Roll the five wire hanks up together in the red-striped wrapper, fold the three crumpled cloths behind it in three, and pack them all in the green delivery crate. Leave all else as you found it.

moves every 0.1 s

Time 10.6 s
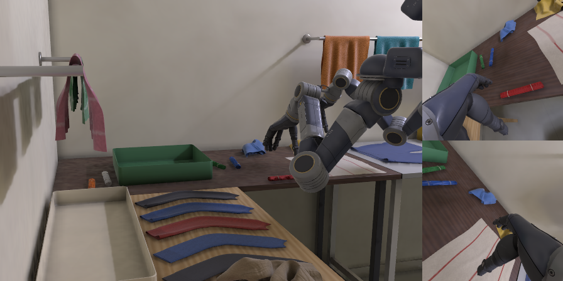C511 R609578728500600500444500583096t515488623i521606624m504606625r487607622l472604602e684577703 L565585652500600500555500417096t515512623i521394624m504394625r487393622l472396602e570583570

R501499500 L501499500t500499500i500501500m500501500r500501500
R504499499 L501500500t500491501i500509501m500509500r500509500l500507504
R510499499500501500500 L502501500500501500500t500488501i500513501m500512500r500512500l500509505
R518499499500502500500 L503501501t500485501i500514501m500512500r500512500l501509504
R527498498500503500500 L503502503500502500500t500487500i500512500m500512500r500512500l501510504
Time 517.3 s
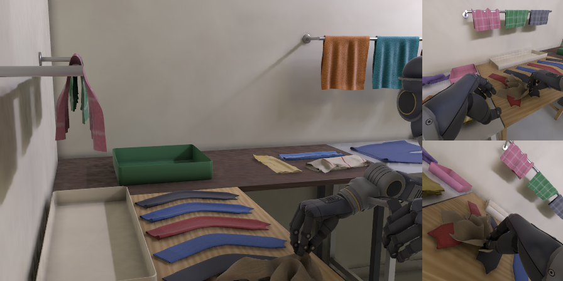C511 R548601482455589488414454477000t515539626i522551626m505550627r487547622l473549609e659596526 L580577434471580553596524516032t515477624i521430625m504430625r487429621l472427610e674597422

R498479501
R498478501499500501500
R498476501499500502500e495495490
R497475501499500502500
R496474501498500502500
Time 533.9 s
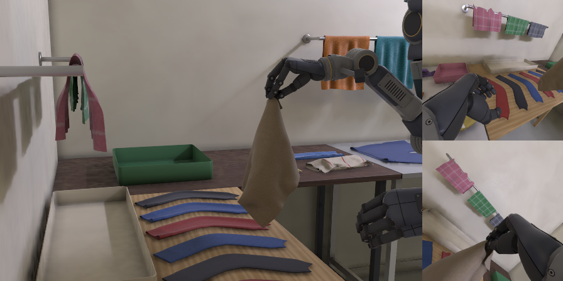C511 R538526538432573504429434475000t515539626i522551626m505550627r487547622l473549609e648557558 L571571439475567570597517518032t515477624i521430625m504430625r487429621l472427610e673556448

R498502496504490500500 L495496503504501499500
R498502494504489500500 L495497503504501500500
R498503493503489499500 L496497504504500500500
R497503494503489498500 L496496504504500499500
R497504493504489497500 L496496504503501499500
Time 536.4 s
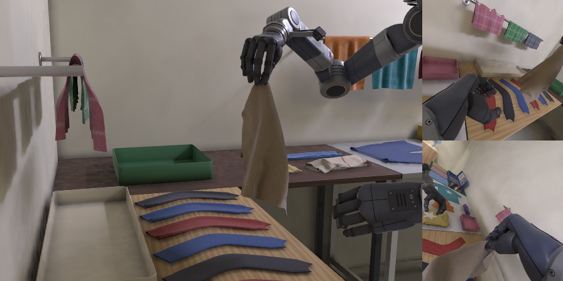C511 R529515514476589460469454417000t514539626i522550626m505550627r487547622l473549609e593520605 L563567445480552583598510517032t515477624i521430625m504430625r487429621l472427610e669554438

hold
hold
R501500499 L501500499
hold
hold
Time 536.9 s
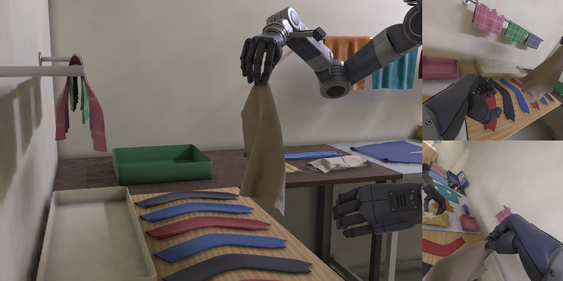C511 R529515514476589460469454417000t514539626i522550626m505550627r487547622l473549609e593521605 L563567444480552583598510517032t515477624i521430625m504430625r487429621l472427610e669554437

hold
hold
hold
hold
hold
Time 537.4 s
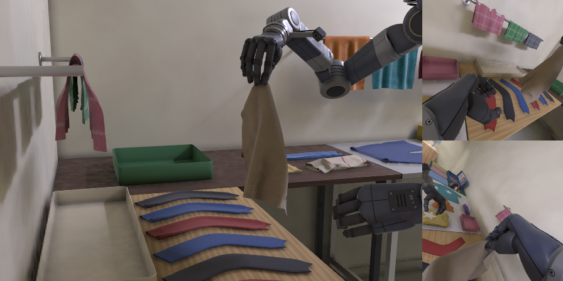C511 R529515514476589460469454417000t514539626i522550626m505550627r487547622l473549609e593521605 L563567444480552583598510517032t515477624i521430625m504430625r487429621l472427610e669554437

hold
hold
hold
hold
hold
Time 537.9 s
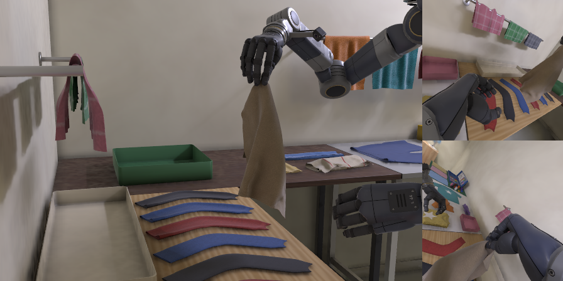C511 R529515514476589460469454417000t514539626i522550626m505550627r487547622l473549609e593521605 L563567444480552583598510517032t515477624i521430625m504430625r487429621l472427610e669554437

hold
hold
hold
hold
hold
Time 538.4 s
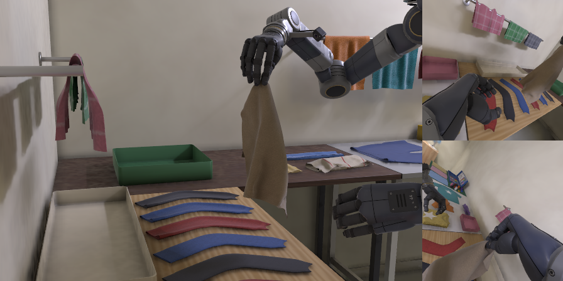C511 R529515514476589460469454417000t514539626i522550626m505550627r487547622l473549609e593521605 L563567444480552583598510517032t515477624i521430625m504430625r487429621l472427610e669554437

hold
hold
hold
hold
hold
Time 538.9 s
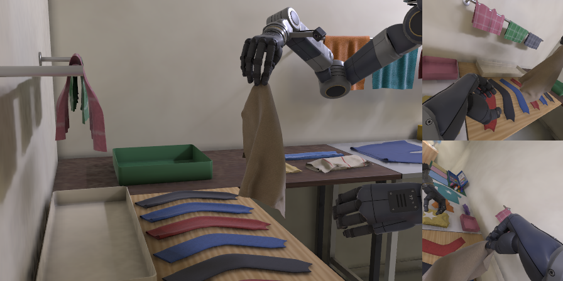C511 R529515514476589460469454417000t514539626i522550626m505550627r487547622l473549609e593521605 L563567444480552583598510517032t515477624i521430625m504430625r487429621l472427610e669554437

hold
hold
hold
hold
hold
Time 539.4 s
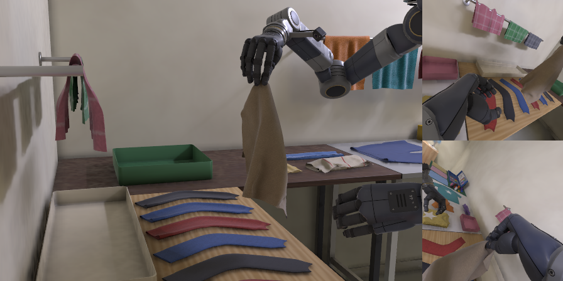C511 R529515514476589460469454417000t514539626i522550626m505550627r487547622l473549609e593521605 L563567444480552583598510517032t515477624i521430625m504430625r487429621l472427610e669554437

hold
hold
hold
hold
hold
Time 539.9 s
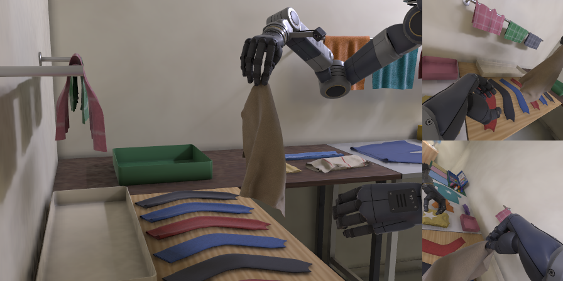C511 R529515514476589460469454417000t514539626i522550626m505550627r487547622l473549609e593521605 L563567444480552583598510517032t515477624i521430625m504430625r487429621l472427610e669554437

hold
hold
hold
R502497500 L501499501501501500500t500502500i500498500m500498500r500498500l501498500
R502493499 L500498502503501500500
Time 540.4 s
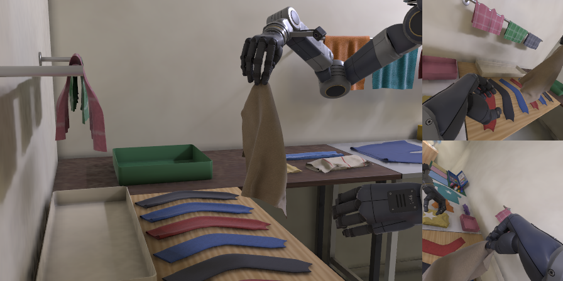C511 R529515514476589460469454417000t514539626i522550626m505550627r487547622l473549609e593520605 L563567445481552583598510517034t515477624i521429625m504429625r487428621l473426610e669554437

R502488498500499500500 L500498503506502500500
R502485497 L500498505509502501500
R502480496500498500500e490485501 L499497506511502501500
R502476495 L499496508512503500500
R502473495500498500500 L499496508513504500500
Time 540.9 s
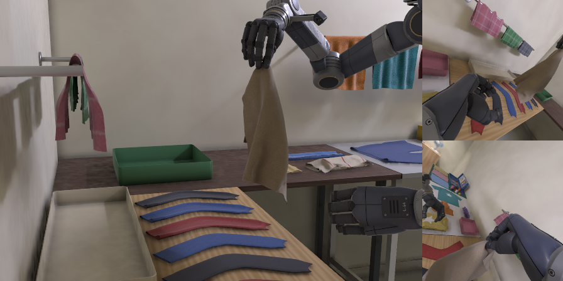C511 R530505512477589460471454416000t514539626i522550626m505550627r487547622l473549609e589514605 L562565448484535592599508514036t515478624i521428625m504428625r487427622l473425610e667554436

R503471494500497501500 L498496508514504501500
R503469494499497501500 L498496508514503501500
R502469494499498500500 L499496508514503500500
R503469494500497500500e487476495 L499496509514504500500
R503469495500497500500e488475495 L498496509514504500500
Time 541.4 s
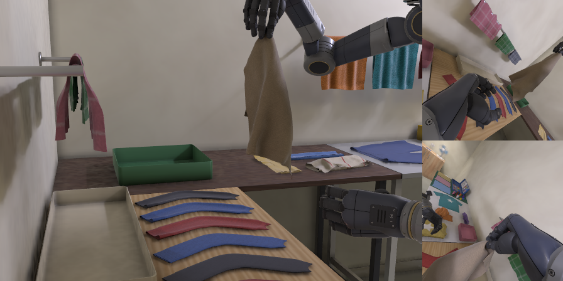C511 R530490509479588458476454415000t514539626i522550626m505550627r487547622l473549609e582503603 L561562452490512599599506509036t515478624i521428625m504428625r487427622l473425610e662553434

R503469495499498500500e489478493 L498496510514503500500
R503469494499498500500e489479491 L498495510514503500500
R503469494500497500500e490479491 L497494512514503500500
R503469494500497500500e491478491 L496493514514503500500
R503469494499498501500 L495492517513503499500
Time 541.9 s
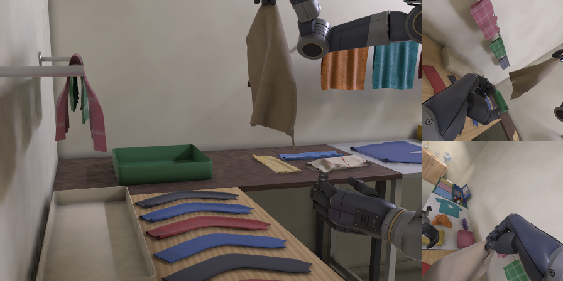C511 R531472505481588457480453414000t514539626i522550626m505550627r487547622l473549609e576491599 L558558459497483598600504504036t515478624i521428625m504428625r487427622l473425610e658552435

R503470494500498501500 L494491518513503499500
R503472495500497500500 L493490519514503499500
R502475495 L493489520514503499500
R502479496499499500500 L493489520514503498500
R502483497499499500500 L493489520514503498500
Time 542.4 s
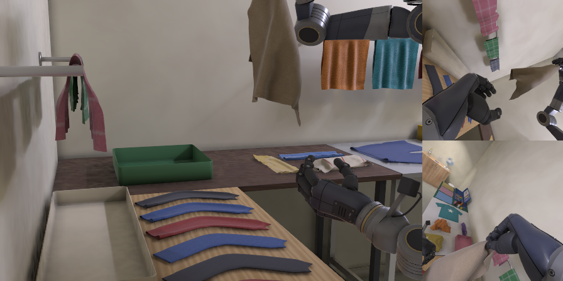C511 R532458502483588455483453413000t514539626i522550626m505550627r487547622l473549609e573481593 L554551469502458591600501499036t515478624i521428625m504428625r487427622l473425610e652552438

R502488498500499500500 L493489520514503498500
R502491499500499501500e499492497 L493489520514503499500
Re500494500 L493489519514503499500
L494489519513503498500e488500514
R502500500500500500500 L495490517511502498500e490502517
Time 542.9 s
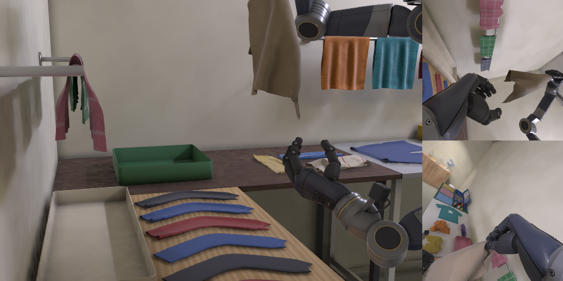C511 R532456502483588455484453413000t514539626i522550626m505550627r487547622l473549609e573478593 L549545479505436577600500493036t515478624i521428625m504428625r487427622l473425610e646552443

L496493515509502499500e491502514
L497494509507501500500e492499510
R502499499 L499496505504501500500e494499507
L500498502
hold
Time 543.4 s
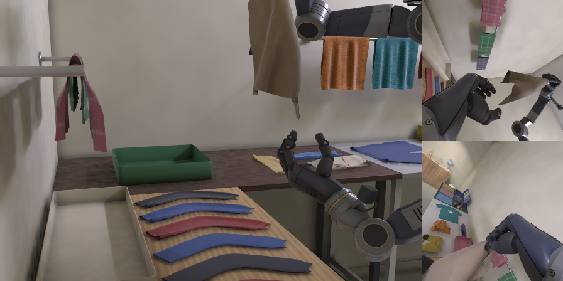C511 R532455502483588455484453413000t514539626i522550626m505550627r487547622l473549609e573478593 L548543483507429571600500491036t515478624i521428625m504428625r487427621l473425610e643552448

L501499500500500500500
hold
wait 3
R502499499
hold
hold
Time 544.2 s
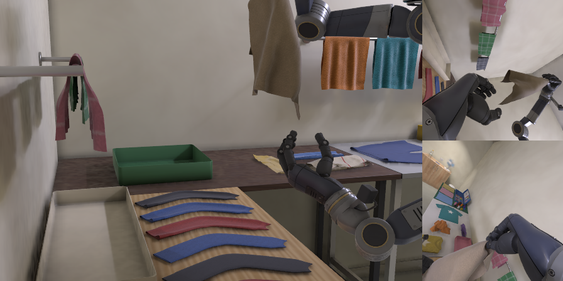C511 R532455502483588455484453413000t514539626i522550626m505550627r487547622l473549609e573478592 L548543483507429571600500491036t515478624i521428625m504428625r487427622l473425610e643552448

hold
R502499500
hold
hold
hold
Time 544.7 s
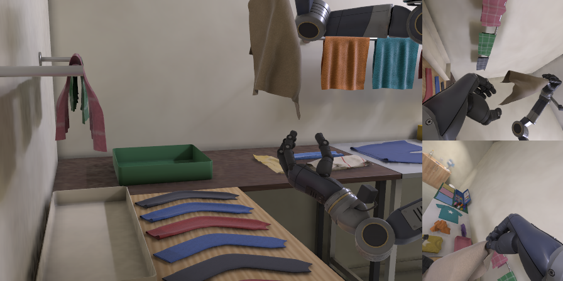C511 R532455502483588455484453413000t514539626i522550626m505550627r487547622l473549609e573478592 L548543483507429571600500491036t515478624i521428625m504428625r487427622l473425610e643552448

hold
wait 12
L501498501
L501496503
L500494505
L499492507e500501507
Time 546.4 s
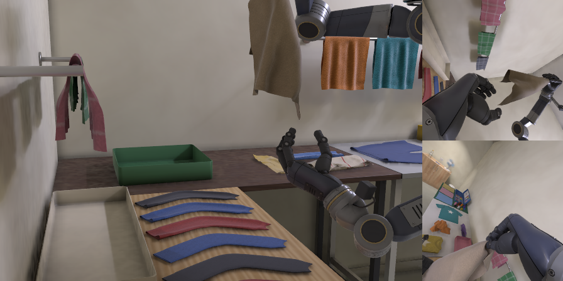C511 R532455502483588455484453413000t514539626i522550626m505550627r487547622l473549609e573478592 L547541485507429571600500491036t515478624i521428625m504428625r487427622l473425610e643553449

L498490509e499501510
L498489511e499501509
L498489511
L499489510
L501489509
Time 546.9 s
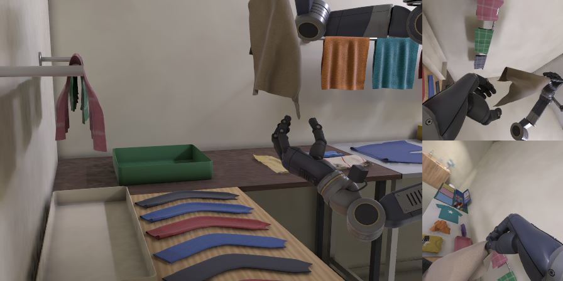C511 R532455502483588455484453413000t514539626i522550626m505550627r487547622l473549609e573478592 L545535491507429571600500491036t515478624i521428625m504428625r487427622l473425610e643553452

L502490509
L502490510
L502490509
L502491507
L502492506
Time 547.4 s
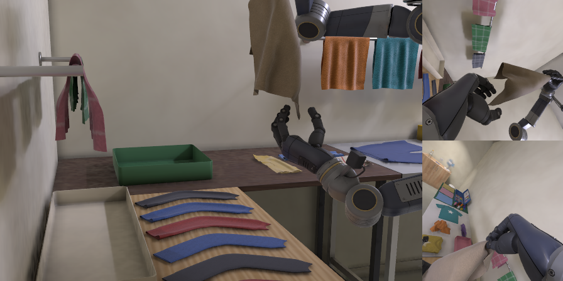C511 R532455502483588455484453413000t514539626i522550626m505550627r487547622l473549609e573478592 L546531496507429570600500490036t515478624i521428625m504428625r487427622l473425610e645554454

L502494505
L502497503
L501498501
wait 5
L502499499
hold
hold
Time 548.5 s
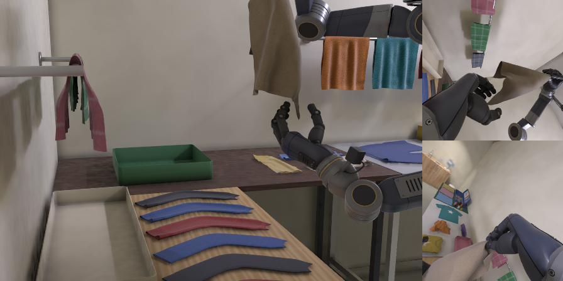C511 R532455502483588455484453413000t514539626i522550626m505550627r487547622l473549609e573478592 L546529497507429570600500490036t515478624i521428625m504428625r487427622l473425610e646554454

hold
Lt500495500i500505500m500505500r500505500l500504500
hold
Li500505500m500505500r500505500
Lt500497500i500505500m500505500r500505500l500504500
Lt500497500i500505500m500505500r500505500l500504500
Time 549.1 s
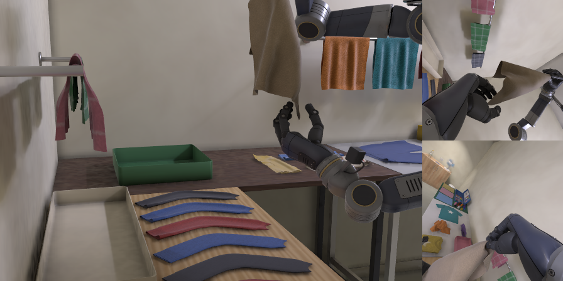C511 R532455502483588455484453413000t514539626i522550626m505550627r487547622l473549609e573478592 L546529497507429570600500490023t515473624i521435625m504435625r487435622l473431610e646554454

Lt500497500i500505500m500505500r500505500l500505500
Lt500496500i500505500m500505500r500505500l500505500
Lt500496500i500505500m500505500r500505500l500506500
Lt500496500i500505500m500505500r500505500l500506500
Lt500496500i500505500m500505500r500505500l500506500
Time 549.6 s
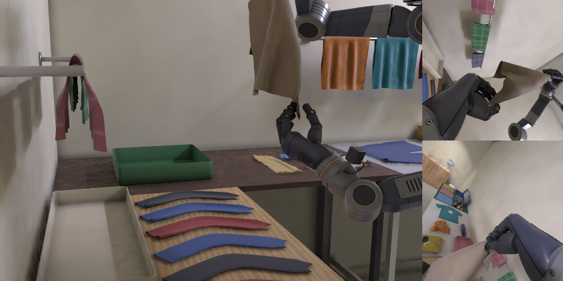C511 R532455502483588455484453413000t514539626i522550626m505550627r487547622l473549609e573478592 L546529497507429570600500490009t515467624i521443626m504443625r487443622l473440610e646554454

Lt500496500i500505500m500505500r500505500l500506500
Lt500496500i500506500m500505500r500505500l500506500
Lt500496500m500504500r500504500
Lt499496500
Lt499495500i500505499m500505500r500505500l500505499
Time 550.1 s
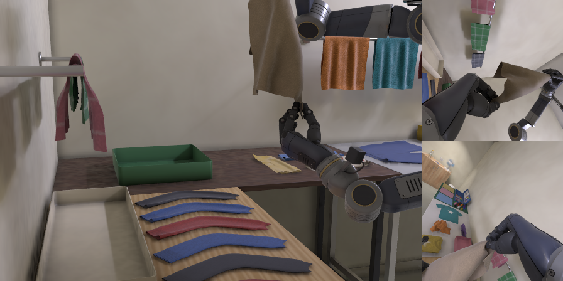C511 R532455502483588455484453413000t514539626i522550626m505550627r487547622l473549609e573478592 L546529497507429570600500490000t515463625i521448626m504449626r487449622l472447610e646554454

Lt500494500m500505500
L501499500t500493499
Li499505498m500503498l500501500
Lt502485495i499508497m501505497
Lt503478492i498511495m501507496
Lt503477492
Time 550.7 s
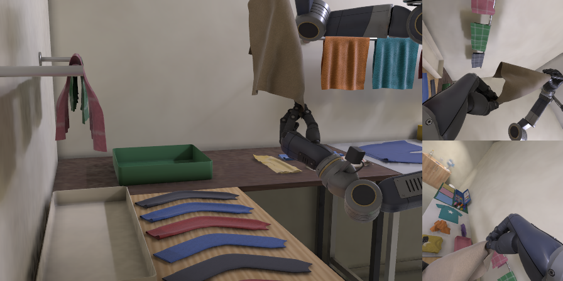C511 R532455502483588455484453413000t514539626i522550626m505550627r487547622l473549609e573478592 L546529497507429570600500490000t513462625i520451625m504451626r487453622l472451609e645554454

Li499511495
L501498500t504479492
hold
hold
hold
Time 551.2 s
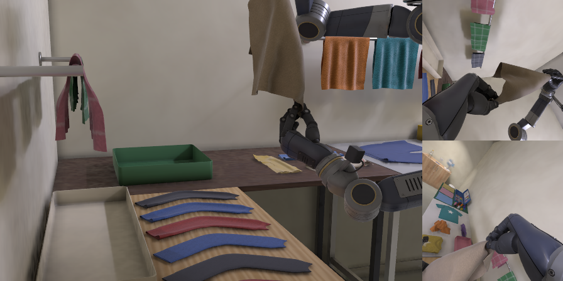C511 R532455502483588455484453413000t514539626i522550626m505550627r487547622l473549609e573478592 L546529497507429570600500490000t514460625i523451625m504451626r487453622l472451609e645554454

hold
hold
hold
hold
hold
hold
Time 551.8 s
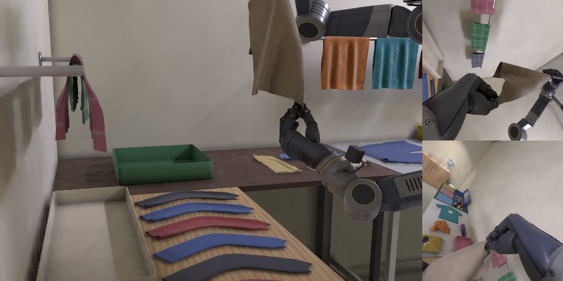C511 R532455502483588455484453413000t514539626i522550626m505550627r487547622l473549609e573478592 L546529497507429570600500490000t514460625i523451625m504451626r487453622l472451609e645554454

hold
R500504506499500499500 L501499497496499500500
R498508513499501498500 L501499494492498501500
R497510516498502498500 L501498493491498502500
R497510516 L501498494491498502500
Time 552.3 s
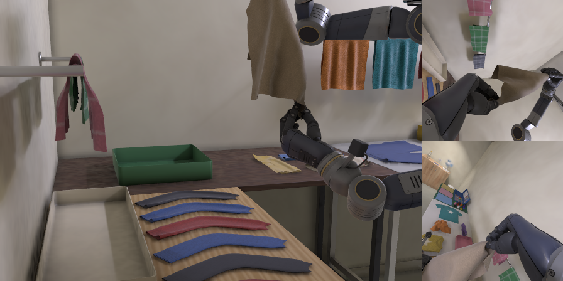C511 R531458506484587454482451414000t514539626i522550626m505550627r487547622l473549609e574482595 L546529495506436577600500493000t514460625i523451625m504451626r487453622l472451609e646554453

R497510516498501498500 L501498494490498501500
R498510515498501498500 L502499494490499501500
R498510515498501498500 L502498493491499502500
R497509515498501498500e506509509 L501498493491498502500
R497509515498502498500 L500498493490498501500
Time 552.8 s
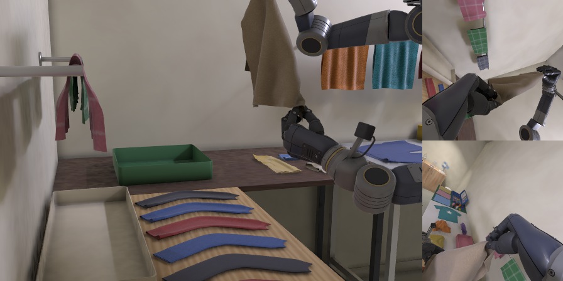C511 R529464515486586451479449417000t514539626i522550626m505550627r487547622l473549609e577489600 L546529492505451587600502496000t514460625i523451625m504451626r487453622l472451609e648554450

R498510516498502498500 L501498494490498501500
R498510516498501498500 L501498494491499502500
R498511515498501498500 L501498493491499502500
R497514513499501498500 L501498493490498501500
R498517512499501498500 L501499493489497501500
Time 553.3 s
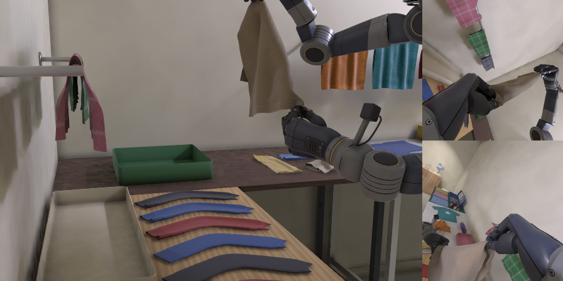C511 R527471523488585448474447419000t514539626i522550626m505550627r487547622l473549609e580496604 L545529490503468595600503498000t514460625i523451625m504452626r487453622l472451609e648554448

R498519512499501497500 L501499493488497501500
R498520512499501497500 L500499493488497501500
R498520512499501497500e508513505 L500499492489497501500
R498520512499501497500 L500499493489497501500
R498519512499501497500 L500499493489497501500
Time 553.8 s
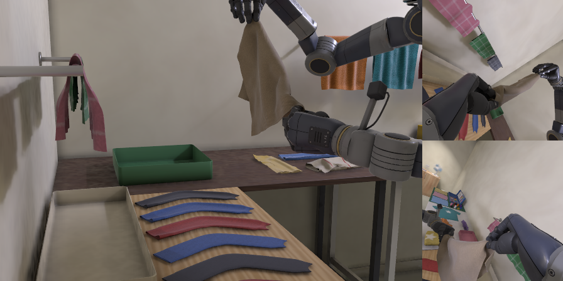C511 R525482530492584446470446421000t514539626i522550626m505550627r487547622l473549609e585504607 L545530486497490599600505503000t514460625i523451625m504452626r487453622l472451609e649554445

R498519512499501497500 L501499493488497501500
R498520512499501497500 L501499493488497501500
R498520512499501497500 L500499493489497501500
R498519512500501497500 L500499494489497501500e498497491
R498520511500501497500 L500499494488497501500
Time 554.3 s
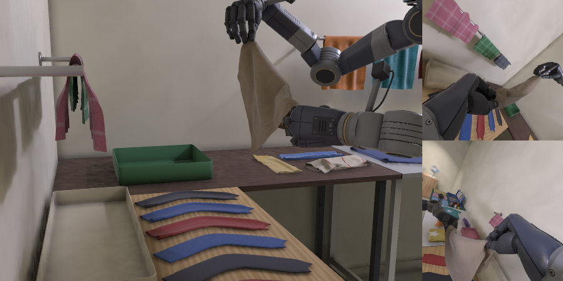C511 R523493537496583445465447423000t514539626i522550626m505550627r487547622l473549609e589511607 L544531483492511599599507508000t514460625i523451625m504452626r487453622l472451609e648553442

R499523508499501497500e508512501 L501499493488497501500
R500526504499501496500e508513500 L501499494489497500500
R501527501499502496500e508514498 L500499495489497500500
R501527501500502496500e508514497 L500499495489496500500
R501527501500501496500e507513497 L500500495489496500500
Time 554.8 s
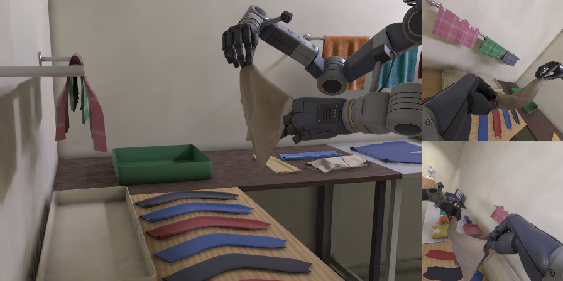C511 R522506540500582443460448425000t514539626i522550626m505550627r487547622l473549609e594519607 L543531480486530594599510511000t514460625i523451625m504452626r487453622l472451609e648552439

R501527501499501496500e506513496 L500500495488497499500
R500527501499502496500e507512496 L500499494488497499500
R500527502500502496500 L500499494489496500500
R501528502500501496500 L501500495489496500500
R501527501499501496500 L501500496488497500500
